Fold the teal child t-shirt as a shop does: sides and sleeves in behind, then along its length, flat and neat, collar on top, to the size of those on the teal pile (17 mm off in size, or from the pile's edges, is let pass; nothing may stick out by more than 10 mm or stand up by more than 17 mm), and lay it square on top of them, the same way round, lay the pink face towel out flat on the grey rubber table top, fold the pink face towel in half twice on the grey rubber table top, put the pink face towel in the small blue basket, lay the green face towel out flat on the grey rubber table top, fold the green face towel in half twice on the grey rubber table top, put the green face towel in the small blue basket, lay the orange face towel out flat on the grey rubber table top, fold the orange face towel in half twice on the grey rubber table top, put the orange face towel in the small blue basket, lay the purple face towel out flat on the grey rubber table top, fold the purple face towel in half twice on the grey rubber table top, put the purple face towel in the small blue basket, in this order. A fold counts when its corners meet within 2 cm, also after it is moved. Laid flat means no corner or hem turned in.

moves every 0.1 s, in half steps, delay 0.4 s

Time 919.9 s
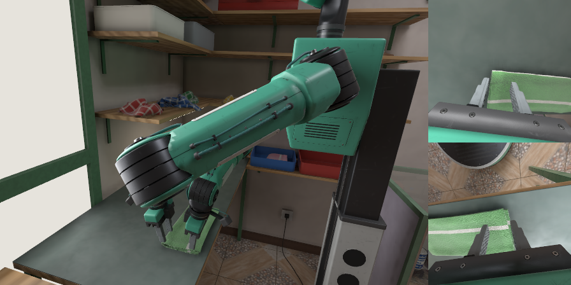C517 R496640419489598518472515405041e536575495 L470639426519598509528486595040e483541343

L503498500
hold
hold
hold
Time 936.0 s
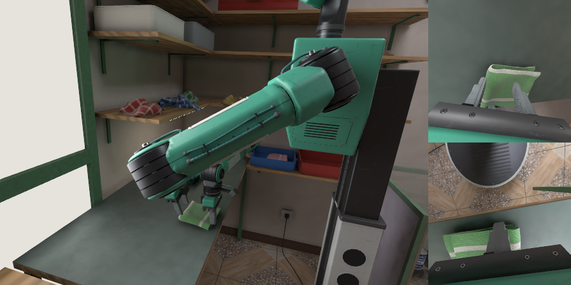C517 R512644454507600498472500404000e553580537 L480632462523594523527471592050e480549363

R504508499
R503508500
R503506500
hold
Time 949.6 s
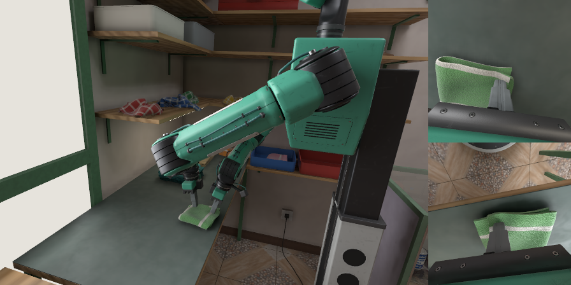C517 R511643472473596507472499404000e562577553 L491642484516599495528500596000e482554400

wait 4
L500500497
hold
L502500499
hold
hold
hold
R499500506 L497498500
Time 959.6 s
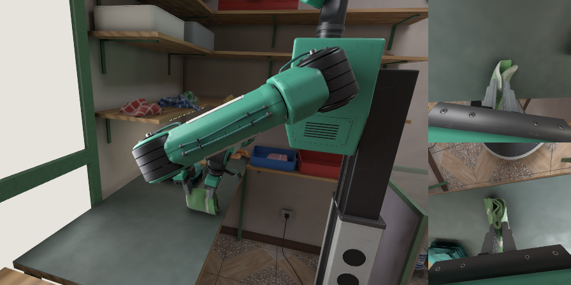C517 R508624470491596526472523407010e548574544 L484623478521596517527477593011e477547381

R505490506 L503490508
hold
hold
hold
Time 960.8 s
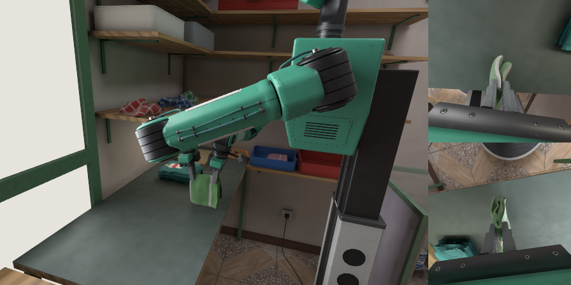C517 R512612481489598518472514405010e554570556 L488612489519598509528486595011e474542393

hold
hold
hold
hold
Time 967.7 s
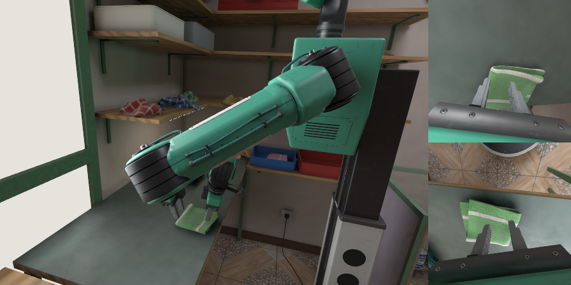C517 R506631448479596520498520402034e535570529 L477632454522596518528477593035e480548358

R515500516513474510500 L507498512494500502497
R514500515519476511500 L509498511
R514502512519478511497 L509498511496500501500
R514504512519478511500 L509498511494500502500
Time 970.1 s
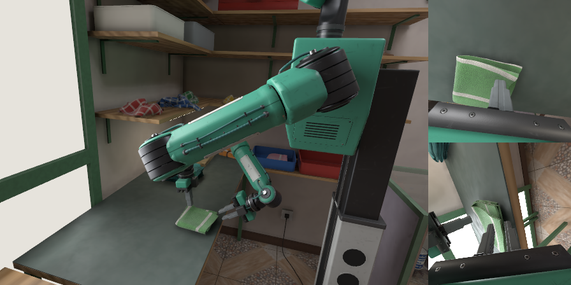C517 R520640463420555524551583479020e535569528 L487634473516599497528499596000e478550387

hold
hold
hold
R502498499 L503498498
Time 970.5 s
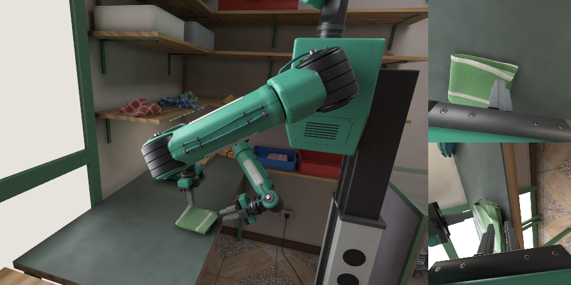C517 R521641463417550524548587486020e537572527 L487635474515599495528500596000e479551389

L502498496
hold
hold
hold
R498502497e504504502 L504504505
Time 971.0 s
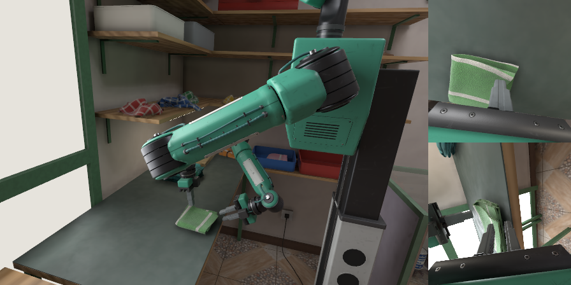C517 R520641463417550524548586486020e537571527 L488635474515599495528500596000e479551389

R494504495e509508505 L505512509
R489502499e512508509 L506518511
R487502500e510506510 L505520509
R484502502e509504511 L505518506
R482500504e510502513 L502516503
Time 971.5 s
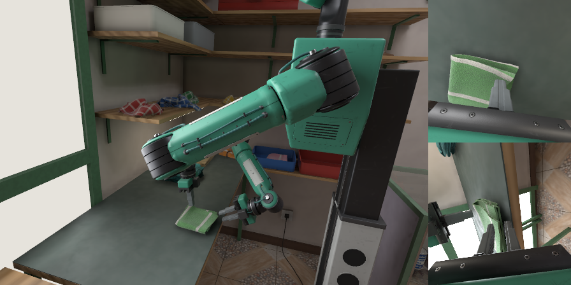C517 R520641463417550524548586486020e537572527 L487636474515599495528500596000e479551389

R485498504e510502513 L503510500
R490498503e511504511 L503506500
Re508504507
hold
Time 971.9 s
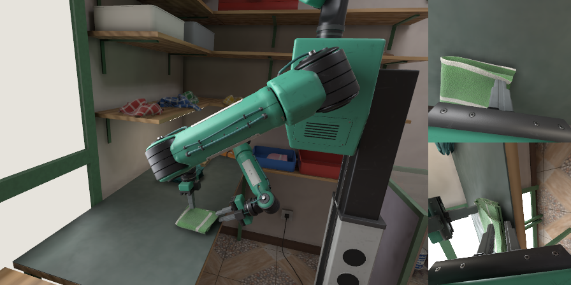C517 R516642463417550524548586486020e540573529 L488640476515599495528500596000e480553392

L502502499
hold
R502498499501500502493
hold
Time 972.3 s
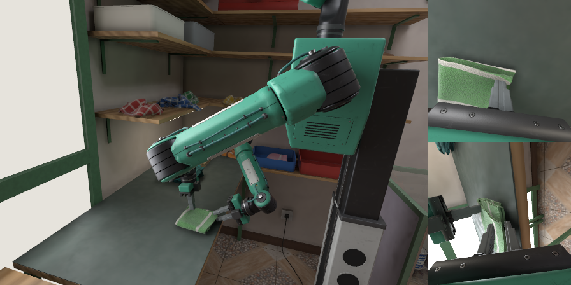C517 R514642463417550524548587486020e542574532 L488642477515599495528500596000e481554393

R503498500500500500495
hold
R500500500500500500497
R502500499
hold
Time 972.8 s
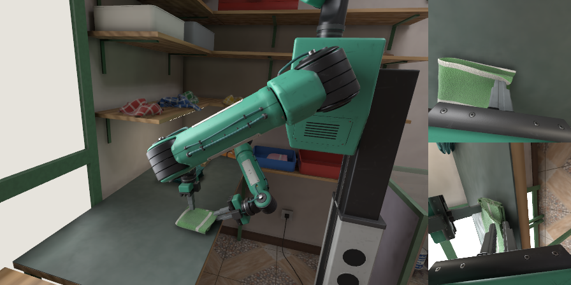C517 R514642463417550524548587486013e542574531 L488642476515599495528500596000e481554393

hold
hold
R501492502500500500504e503502508 L502500499
R502486503e509502515 L500500500
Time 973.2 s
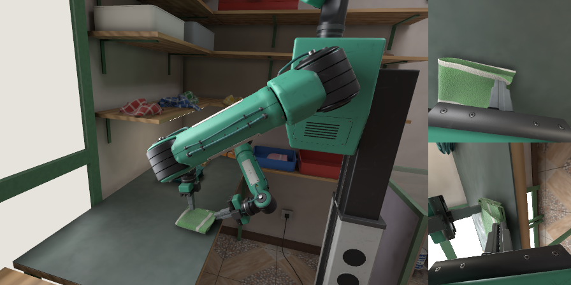C517 R514642463417550524548587486003e542574532 L488642476515599495528500596000e481554393

R503486508e512502519 L498500501
R501490512e514502522 L498500501
R499492518e515502526 L496500501
R497494522e517500528 L492498503
R496498524e517500528 L492498503
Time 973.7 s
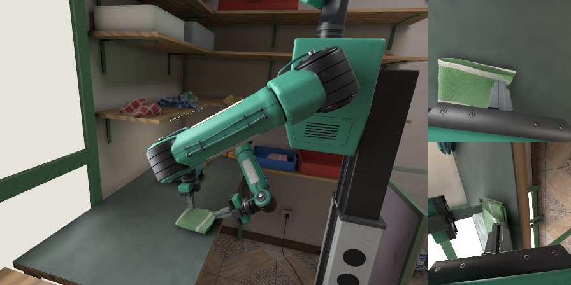C517 R514641464417550524548587486003e543575533 L488642476515599495528500596000e481554393

R494500522e517500525 L494498502
R498500517e519502521 L496500501
R499500511e517504515 L497498502
Re509504508 L500498500
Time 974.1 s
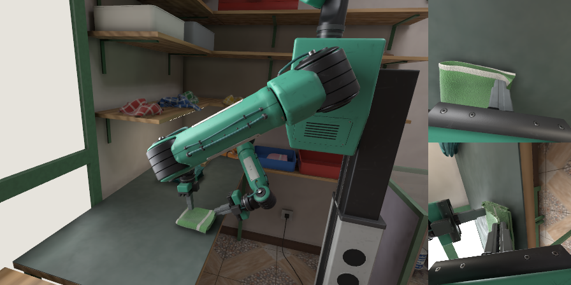C517 R514639467417550524548587486003e546575538 L486642477515599495528500596000e481554393

hold
hold
hold
R502498496
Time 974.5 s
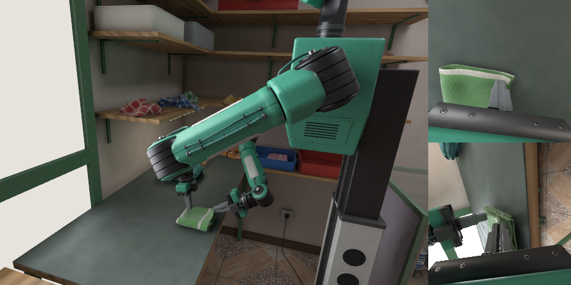C517 R513640471417550525548587486003e550576543 L485642477515599495528500596000e481554394

R501498494500502500510
R501496494e506504498 L502492499
R506492495502500499513e512506503 L502484499502500499507
R519492495e515508503 L500474500
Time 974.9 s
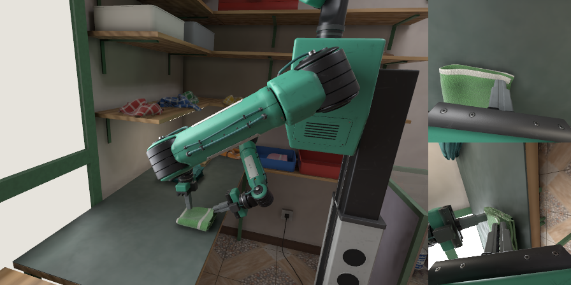C517 R512640471417550524548587486003e550576543 L485642477515599495528500596000e481554394

R529492492500500500503e522514503 L500468497501500502508
R527490492499500498500e521512504 L497468490504500499500
R521486494499500496500 L495474481509500498504
R511484494499500496500 L493480478510500497500
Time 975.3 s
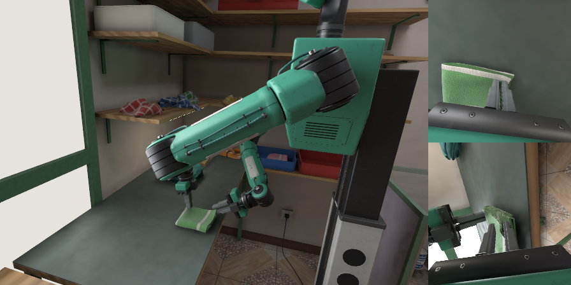C517 R513639470417550525548586486016e552577543 L485640477515599496528500596004e480553393

R505488496 L493486478
R503492498 L497492487503500498500
hold
hold
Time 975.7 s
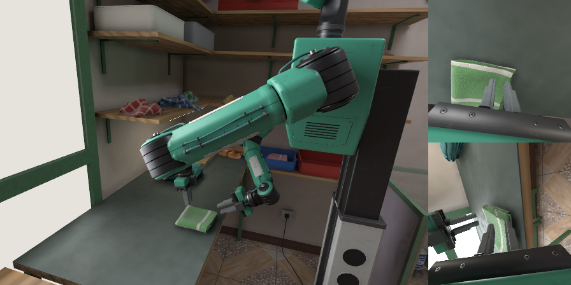C517 R518636469419552525550585486019e556579543 L484633475516599500528495596016e478550388

hold
R500496500495504496500
R499494498488508494500 L502500499498500501497
R499490498481514492500
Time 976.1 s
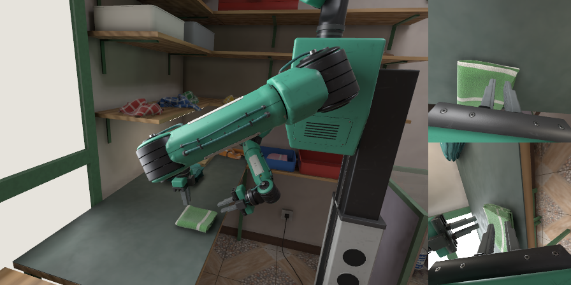C517 R518635469419553525551585485019e556579544 L483632473517598503528492596016e478550383

R499488498477516490497 L503498500498500501500
R499488498476518488500 L503498500498500501500
R498488497477518487500 L504498499498500501500
R496490498477518487500e506498511 L504498499498500501500
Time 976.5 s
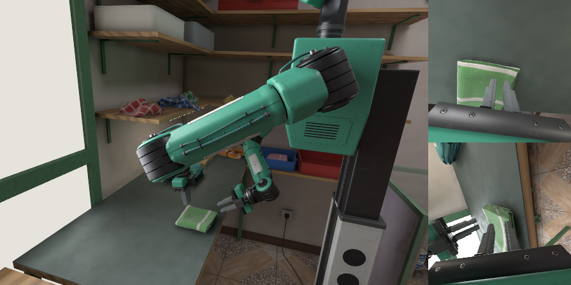C517 R518635468421556525552583480019e556579544 L483632473517598502528493596014e478550383

R498492497476516488497e507496512 L503498500498500501496
R498492497476516488500 L503498500498500501500
R498494497476518488500 L503498500498500501500
R496498495476520488500 L504500499498500501500
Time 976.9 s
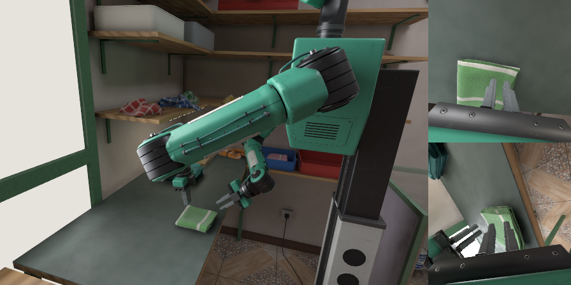C517 R517632468431568524555571457016e559580546 L484632473516599501528494596013e478550384

R496500498479520489497 L503500500498500501500
R496500498480522490500 L503498500
R496500498483524491500 L503498500497500500500
R496500498484526492500 L503498500497500500503
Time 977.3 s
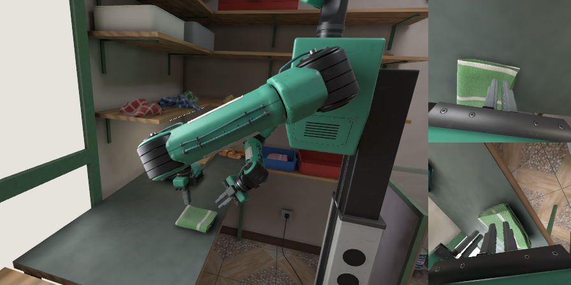C517 R516631467439577519555558440013e562580549 L484632473516599500528496596008e478549385

R494502499484526492500 L503500500498500501503
R494502499484526492500e507508492 L503500500498500501496
R494500499484526492503
R494500499484526492503
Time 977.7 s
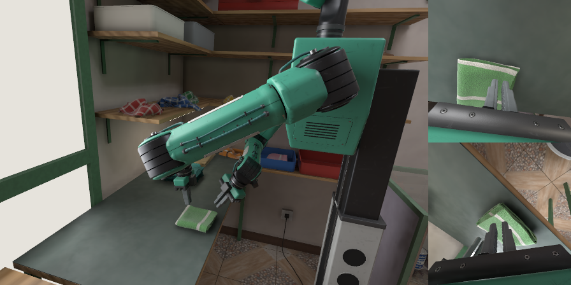C517 R515631467450585516546542421010e565582548 L484632473516599498528497596009e478549386

R496500498484526492496 L503500500
R495500496484526492495
R495500496484526492500 L503500500498500501497
R495500496484526492500 L503500500
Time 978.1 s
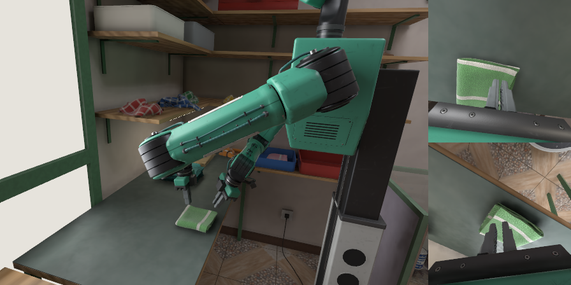C517 R513632467459590514531528409013e568584547 L484633473515599497528498596004e478549387

R498502497484526492497 L504500502
R498500497484526492500 L504502502
R498500497484526492500e507506492 L504502502498500501500
R498504497487526493500 L504504502
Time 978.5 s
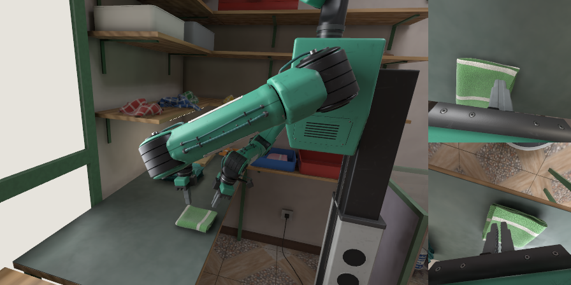C517 R511632467468594510513515402006e571587544 L484633473515599497528499596000e478550387

R498508497489528496500 L502506503
R499520496494530499500 L504514505
R500534497500528503500 L505520504
R500536500502518503500 L505524504
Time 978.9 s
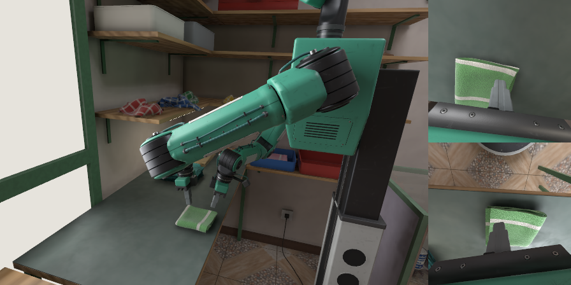C517 R511632466474597505496504400000e574589542 L485634474515599496528500596000e478550388

R500530500501506502500 L504524502
R502522499 L502518503
R503514500 L501512502
R503506500 L502506499
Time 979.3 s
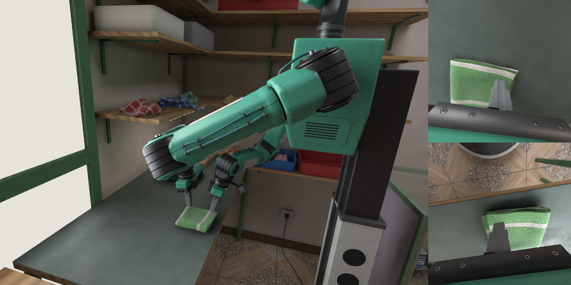C517 R510638465477597506473500404000e577592537 L485638475514599496528500596000e479552390

hold
hold
R502498499
hold
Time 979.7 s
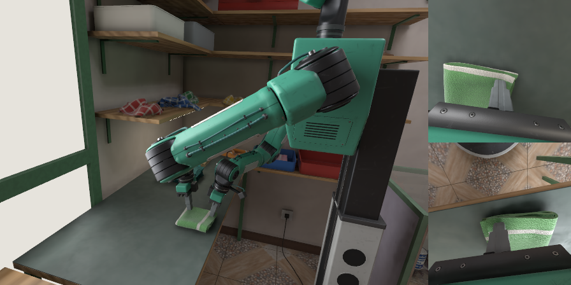C517 R510642466477597507472500404000e579593536 L485641476515599496528500596000e481554392

hold
hold
L503500500
R502500499
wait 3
R500500503 L499498498
R496500505 L496498501
R495498506 L494500502
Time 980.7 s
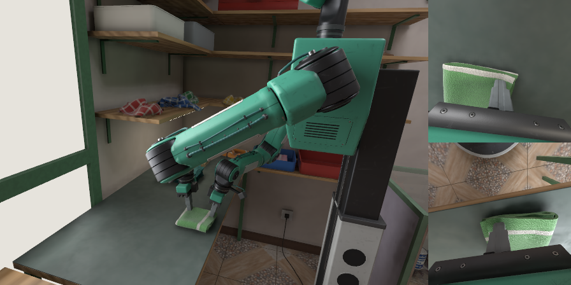C517 R510643466477597507472500404000e579593536 L486642476514599496528500596000e481554392

R493498508 L492500503
R495500506 L493498501499500498500
R496500505 L496498501
R497496502 L498496501
R498492501 L500492500
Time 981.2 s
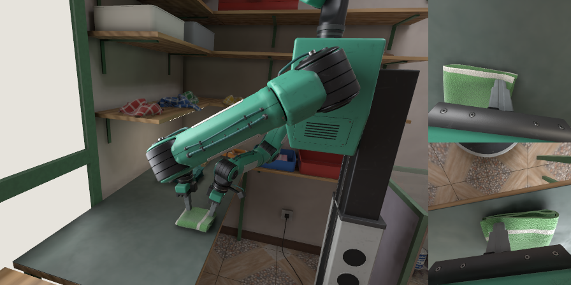C517 R509643467477597506472500404000e579592537 L484642476514599496528500596000e481554392

R500484500 L499482498
R500476497 L500474497
R502474496 L500474497
R502476496 L500478497
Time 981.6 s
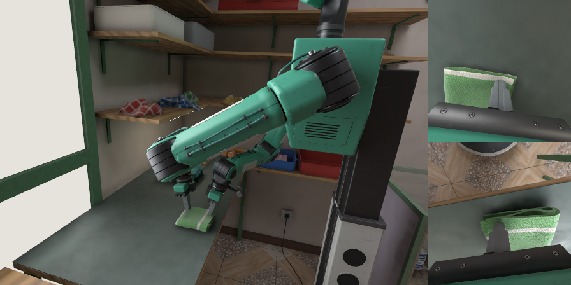C517 R508643467477597506472500404000e578592537 L483642476515599495528500596000e481554393

L503486498
R502494499
hold
hold
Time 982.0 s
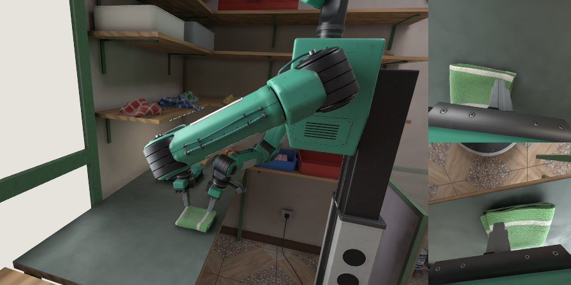C517 R508638467477597507472500404000e578592537 L483637476515599495528500596000e479552391

R497490487505500496511 L499490486506502498511
R492482473511502491530 L495484471512502496530
R488480456516502488500 L489482453518500496500
R487484444520500487514e435496426 L486486440522500496519
R485490438522500486500e432490416 L484492434524500492500
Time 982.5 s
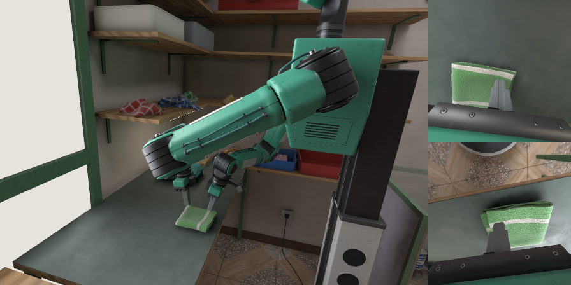C517 R508637467477597507472500404000e577592537 L483636476515599495528500596000e479551391

R485496438520502487506 L485500435524500492506
R489502450515502491500 L487504447519498495500
R494504466511500494500 L492506463512498496500
R498502484506500498500 L496502485506500498500
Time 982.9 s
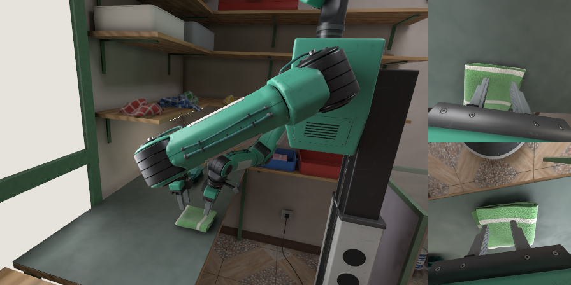C517 R505634460483597515471510405040e567592525 L481633469517598505529490595040e478550375

hold
hold
hold
hold
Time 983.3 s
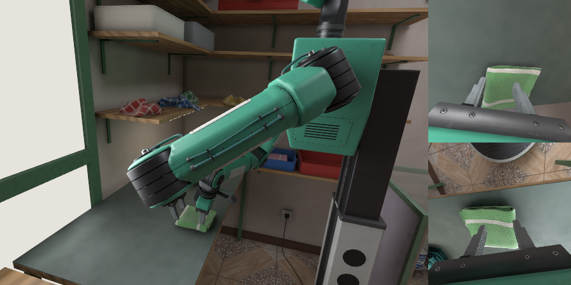C517 R502634448492595529472526408050e558590509 L478633455522595521528474592050e482550358

Le512520499
L503500500e529544495
L506500501e539556495
Le542556498
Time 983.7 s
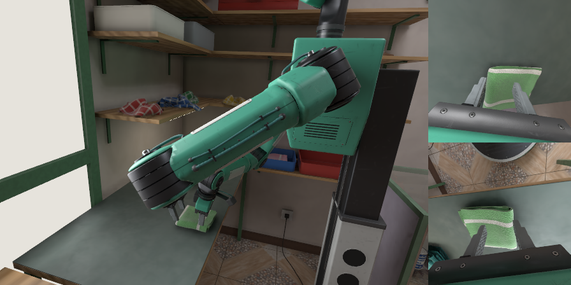C517 R502634447492595531472528408050e557590508 L477634455523595522528472592050e482550357

Le544556501
R501498502 Le545556506
Le546554510
Le548552513
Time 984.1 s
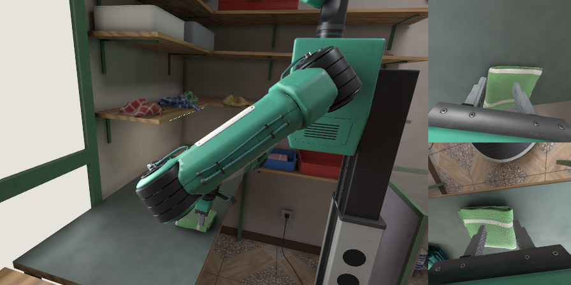C517 R502634447492595531472528408050e557590508 L477634454523595522528472592050e488558356

Le546548517
L503500500
hold
hold
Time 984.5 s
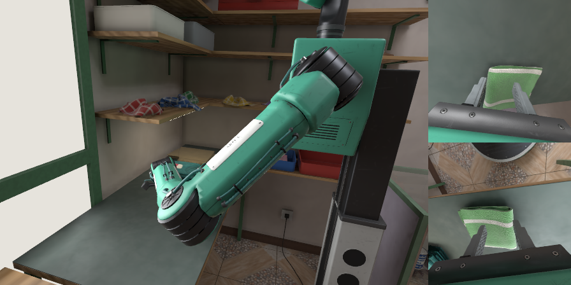C517 R502634447493595531472528408050e557590508 L477634454523595522528472592050e498570356

R502498503
R503496508497494500500 L503494500497492500500
R503492513497486500500 L500490500494484499500
R499488521494478499500 L500488500493478501500e508508504
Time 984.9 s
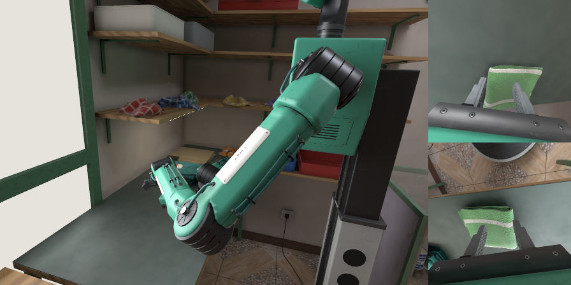C517 R502634447492595531472528408050e557590508 L477634454523595522528472592050e504576358

R497488525490472500497 L500488500491474502497e508508504
R498488527490470500500 L500488500491470502500
R497488525491470502500 L497488500490470500500
R497490525493470501500 L499490498490470500500
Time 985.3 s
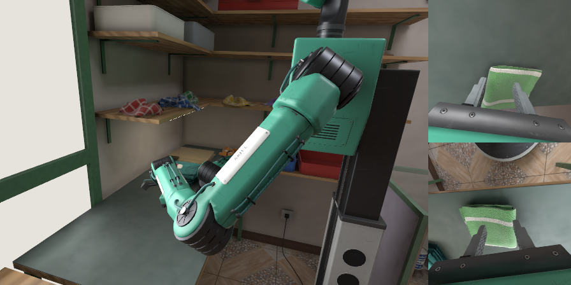C517 R502633449491595529479526406050e557590511 L477633454521595521520474595050e504576358

R495492526492470499500 L500492500493470501500
R494494525490470500500 L500494500492470499500
R493496523489470499500e497482551 L500496500489470499500
R494498525489470496500 L498498501488470497497
